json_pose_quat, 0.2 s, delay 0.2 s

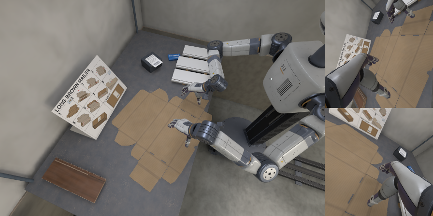R 557 -69 112, 9 6 -99, 77 -63 3, 96, tips 15 -12 123, 21 106 124, 4 106 125, -13 107 122, -28 104 102. L 666 196 203, 24 14 -96, -36 93 5, 96, tips 15 12 123, 21 -106 124, 4 -106 125, -13 -107 122, -28 -104 102. Base. Camera 779 490 982, -4 -50 -86, -100 9 0
{"right": {"position": [0.557, -0.069, 0.112], "rotation": [0.008, -0.902, -0.428, -0.054], "gripper": 0.096, "thumb": [0.015, -0.012, 0.123], "index": [0.021, 0.106, 0.124], "middle": [0.004, 0.106, 0.125], "ring": [-0.013, 0.107, 0.122], "little": [-0.028, 0.104, 0.102]}, "left": {"position": [0.666, 0.196, 0.203], "rotation": [0.134, -0.177, 0.974, 0.050], "gripper": 0.096, "thumb": [0.015, 0.012, 0.123], "index": [0.021, -0.106, 0.124], "middle": [0.004, -0.106, 0.125], "ring": [-0.013, -0.107, 0.122], "little": [-0.028, -0.104, 0.102]}, "base": [0.000, 0.000, 0.000]}

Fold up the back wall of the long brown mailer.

{"right": {"position": [0.557, -0.069, 0.113]}, "left": {"position": [0.696, 0.190, 0.151], "rotation": [0.184, -0.043, 0.982, 0.017]}}
